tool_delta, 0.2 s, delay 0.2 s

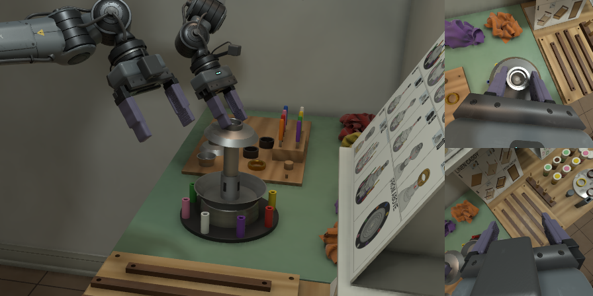R -90 364 950, 49 77 -42, -65 0 -76, 94. L 36 464 1259, 47 78 -41, -65 -1 -76, 47. Camera 1561, 1 39 92, 100 -2 0

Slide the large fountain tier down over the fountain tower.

R500500500 L483500521500500500490
